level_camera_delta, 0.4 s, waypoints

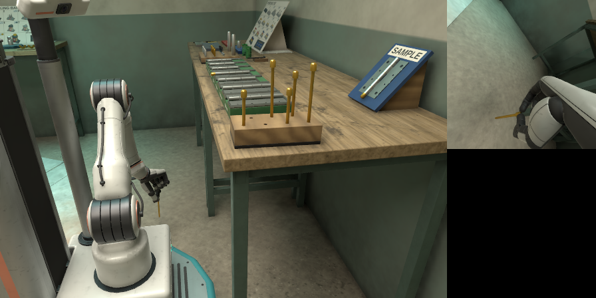R -325 862 1268, 30 95 1, -2 -1 100, 0, tips 24 52 155, 26 79 157, 9 63 94, -14 59 84, -31 58 76. Base. Camera 1118, -1 43 90, 100 2 0

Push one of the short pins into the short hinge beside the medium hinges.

R503445463499499499501t500504499i501496498m500500500r500500499l500500499 B500500500
